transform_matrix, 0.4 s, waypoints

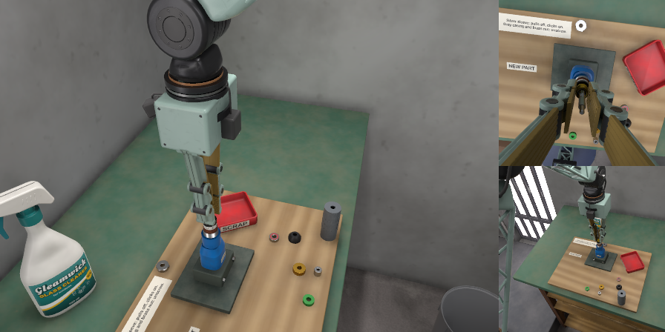R 795 -18 218, 0 0 -100, 0 -100 0, 18. Camera 555 454 727, 25 -74 -62, -95 -32 0
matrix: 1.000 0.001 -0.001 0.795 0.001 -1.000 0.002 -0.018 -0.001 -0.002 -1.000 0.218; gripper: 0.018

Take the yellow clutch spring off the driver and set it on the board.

matrix: 1.000 0.002 0.000 0.788 0.002 -1.000 0.002 -0.018 0.000 -0.002 -1.000 0.323; gripper: 0.012
